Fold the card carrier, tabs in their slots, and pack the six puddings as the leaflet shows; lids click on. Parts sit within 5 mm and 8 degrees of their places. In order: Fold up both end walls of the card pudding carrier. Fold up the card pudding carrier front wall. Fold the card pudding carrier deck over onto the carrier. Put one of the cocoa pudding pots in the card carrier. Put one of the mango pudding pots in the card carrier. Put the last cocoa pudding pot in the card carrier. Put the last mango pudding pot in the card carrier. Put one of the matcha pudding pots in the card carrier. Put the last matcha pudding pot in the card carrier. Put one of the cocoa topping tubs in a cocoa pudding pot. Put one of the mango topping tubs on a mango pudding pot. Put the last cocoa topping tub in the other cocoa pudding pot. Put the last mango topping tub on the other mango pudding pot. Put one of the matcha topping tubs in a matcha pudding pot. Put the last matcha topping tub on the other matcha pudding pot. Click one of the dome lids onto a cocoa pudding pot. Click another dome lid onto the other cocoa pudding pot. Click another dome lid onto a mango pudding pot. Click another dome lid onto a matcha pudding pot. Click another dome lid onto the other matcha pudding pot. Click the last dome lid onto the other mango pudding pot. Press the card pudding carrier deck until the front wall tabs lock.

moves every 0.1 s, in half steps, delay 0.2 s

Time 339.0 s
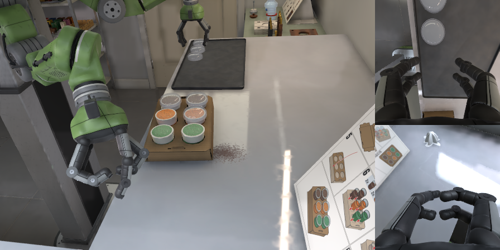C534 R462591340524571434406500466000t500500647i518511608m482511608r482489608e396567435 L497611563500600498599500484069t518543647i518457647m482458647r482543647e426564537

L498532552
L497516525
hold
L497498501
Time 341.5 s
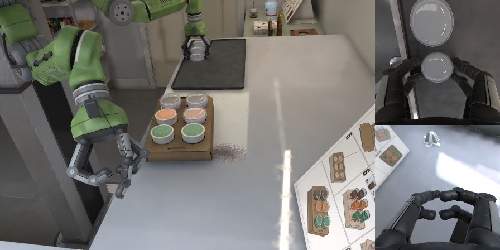C534 R462591340524571433406500466000t500500647i518511608m482511608r482489608e396567436 L499632578500600500599500484058t518537647i518462647m482462647r482538647e431568542

Lt500489498i500517497m500517497r500483497
Lt500489498i500517496m500517497r500483497
hold
Lt500491498i500513497m500513497r500486497
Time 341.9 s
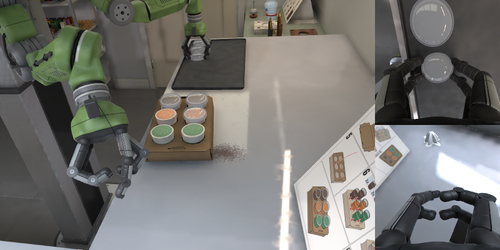C534 R462591340524571433406500466000t500500647i518511608m482511608r482489608e396567435 L499632578500600500599500484052t518534646i518466646m482465646r482535646e431568542

Lt500494499i500509499m500509498r500490498
L498500499t500497500i500505500m500506499r500494499
L498502499t500499500i500502500m500503500r500497500
Lt500501500i500501500m500501500r500498500
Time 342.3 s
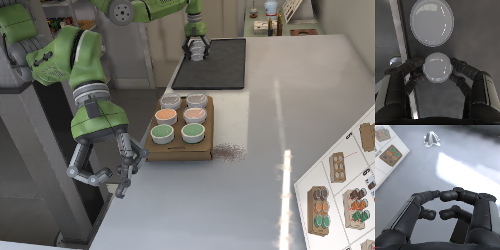C534 R462591340524571433406500466000t500500647i518511608m482511608r482489608e396567436 L499632578500600500599500484048t518532646i518468646m482468646r482533646e431568542

L498504499i500499500m500499500r500500499
Lt500501500i500499500r500501500
Lt500498500i500502500m500502500r500497500
Lt500494499i500507499m500508499r500491499
L497500501t500490498i500512498m500513498r500486498
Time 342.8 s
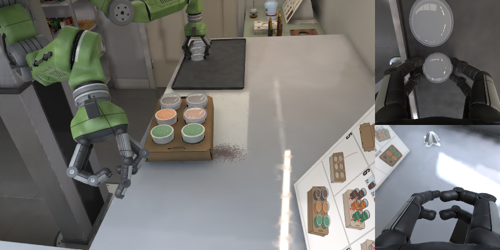C534 R462591340524571433406500466000t500500647i518511608m482511608r482489608e396567435 L499632577500600500599500484051t518534646i518467646m482466646r482534646e431568542

L496494500t500492498r500487498
L497484501t500494499i500510498m500510498r500490498
L498474499t500497500i500506499m500506499r500494499
L498466499t500499500i500503500m500503500r500497500
L498470499t500501500i500501500m500501500r500499500
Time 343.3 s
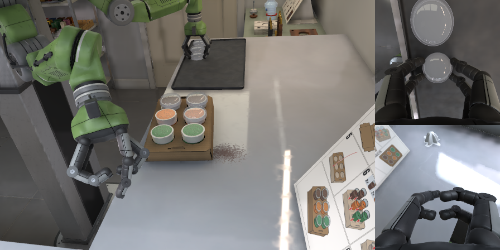C534 R462591340524571433406500466000t500500647i518511608m482511608r482489608e396567435 L499631577500600500599500484048t519532646i518468646m482467646r482533646e431568542

Li500499500m500499500r500499500
Lt500501500i500499500r500500499
Lt500498500i500502500m500503500r500497500
L497498501t500495499i500507499m500508499r500492499
